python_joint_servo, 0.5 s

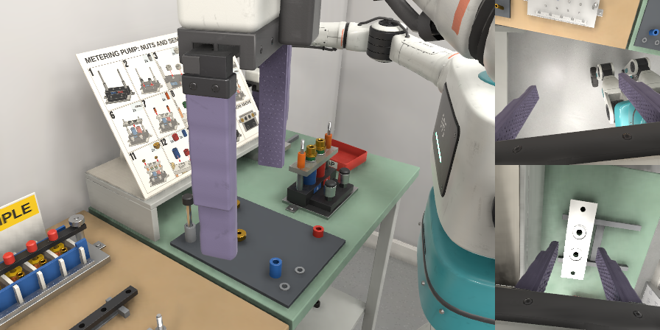R joints 99 55 -101 56 -84 90 19, 541 -501 76, 0 0 -100, -32 -95 0, 60. L joints 162 55 -121 97 -47 115 -139, 330 320 366, 0 0 -100, 0 -100 0, 128. Torso joints 330. Base. Camera 240 609 549, 27 -84 -47, -95 -31 0
right.servo_j([1.734, 0.961, -1.766, 0.977, -1.457, 1.574, 0.337])
right.gripper.move(0.060)
left.servo_j([2.827, 0.953, -2.120, 1.701, -0.828, 2.007, -2.424])
left.gripper.move(0.128)
torso.move(0.330)
base.move(0.000, 0.000, 0.000)

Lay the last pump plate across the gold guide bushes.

right.servo_j([1.682, 0.966, -1.767, 0.987, -1.458, 1.519, 0.340])
